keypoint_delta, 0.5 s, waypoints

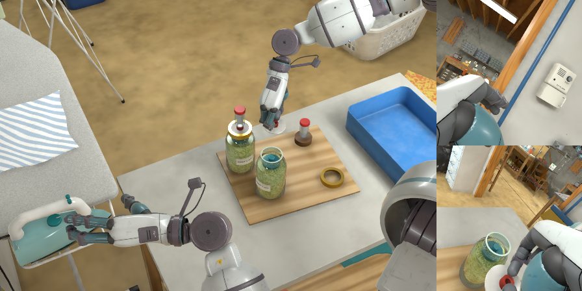R 122 1271 1278, -2 100 -2, -48 -3 -87, 6, tips 24 38 134, 27 73 136, 9 55 82. L -291 1008 758, -73 31 61, 68 31 66, 119, tips 21 14 152, 30 -130 154, 6 -130 154. Base. Camera 1481, -3 73 68, 100 4 0

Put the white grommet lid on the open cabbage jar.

R486507404497500496502501505t500504498i501495498m500500499 L500500500500500500499500500t500500500m500500500 B500500500
